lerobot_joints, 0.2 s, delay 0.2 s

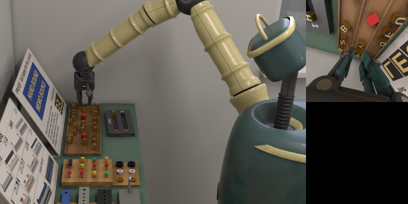R joints 145 23 0 95 -62 -49 -78, 793 -531 68, 12 -46 -88, 96 27 0, 24. Torso joints 443. Base. Camera 214 1326 997, 14 -89 -43, -98 -18 5
{"j1.pos": 144.5, "j2.pos": 23.3, "j3.pos": -0.2, "j4.pos": 95.3, "j5.pos": -62.2, "j6.pos": -49.4, "j7.pos": -78.4, "grip.pos": 22, "t1.pos": 442.7, "forward.pos": 0.0, "left.pos": 0.0, "turn_left.pos": 0.0}

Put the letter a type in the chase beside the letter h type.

{"j1.pos": 143.3, "j2.pos": 23.0, "j3.pos": -0.6, "j4.pos": 95.5, "j5.pos": -62.6, "j6.pos": -48.1, "j7.pos": -77.4, "grip.pos": 22, "t1.pos": 442.7, "forward.pos": 0.0, "left.pos": 0.0, "turn_left.pos": 0.0}
